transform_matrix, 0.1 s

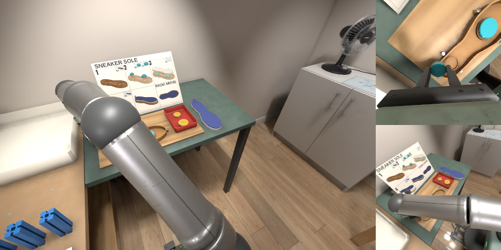R 611 214 74, 2 -16 -99, -65 -75 11, 38. Camera 8 113 572, 67 -33 -66, -44 -90 0
matrix: 0.763 -0.646 0.016 0.611 -0.636 -0.754 -0.162 0.214 0.117 0.114 -0.987 0.074; gripper: 0.038

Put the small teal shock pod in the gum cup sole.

matrix: 0.853 -0.522 -0.010 0.604 -0.520 -0.846 -0.120 0.204 0.054 0.107 -0.993 0.074; gripper: 0.028
